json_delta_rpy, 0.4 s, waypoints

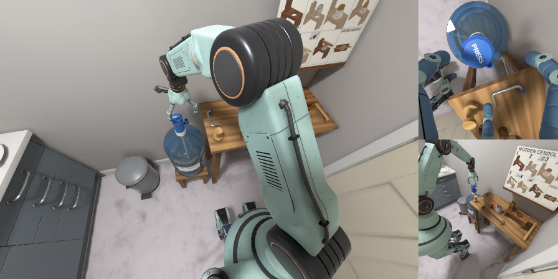R 543 230 142, 12 6 -99, 65 -76 3, 115, tips 0 -67 147, 56 32 147, -57 33 147. Base. Camera 40 196 685, 50 -10 -86, -20 -98 0

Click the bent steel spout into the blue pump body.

{"arm": {"position": {"x": 3.7, "y": -44.3, "z": 0.5}, "rotation": {"roll": -7.0, "pitch": -13.3, "yaw": 31.5}, "grip": 0.59, "thumb": {"thumb_x": 0.0, "thumb_y": 11.3, "thumb_z": 0.0}, "index": {"index_x": -16.5, "index_y": -9.8, "index_z": -0.1}, "middle": {"middle_x": 16.5, "middle_y": -9.8, "middle_z": -0.1}}, "base": {"forward": -0.2, "left": 0.1, "turn_left": 0.0}}
